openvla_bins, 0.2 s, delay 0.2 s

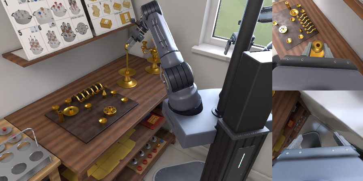R 579 -222 1285, -5 67 74, 100 -2 8, 110. L -56 -279 1403, -65 72 24, -29 -52 80, 40. Base. Camera 799, 3 -84 -54

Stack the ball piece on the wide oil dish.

128 128 128 128 128 128 255 127 152 144 128 128 128 70 128 128 128
